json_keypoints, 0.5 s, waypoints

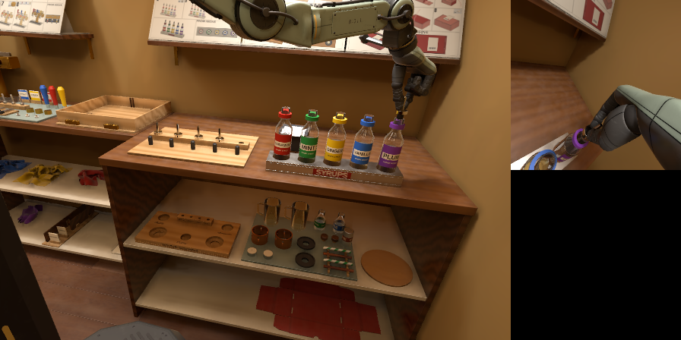R 837 -356 253, 4 -2 -100, 91 -42 5, 0, tips 20 45 148, 22 67 150, 8 54 76, -13 52 67. Base. Camera -76 -617 439, 66 60 -45, 69 -72 4
{"arm": {"points": [831.4, -353.2, 372.8, 827.7, -351.5, 252.4, 845.8, -359.9, 253.4], "thumb": [19.9, 45.2, 148.3], "index": [22.1, 67.1, 150.0], "middle": [7.8, 54.1, 75.8], "ring": [-13.5, 51.7, 67.5]}, "base": [0.0, 0.0, 0.000]}

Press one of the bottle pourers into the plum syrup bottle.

{"arm": {"points": [831.4, -353.5, 361.5, 827.6, -351.7, 241.1, 846.2, -360.4, 242.1], "thumb": [22.4, 58.1, 144.3], "index": [24.0, 56.0, 145.4], "middle": [7.8, 54.1, 75.7], "ring": [-13.5, 51.8, 67.5]}, "base": [0.2, 0.0, 0.000]}
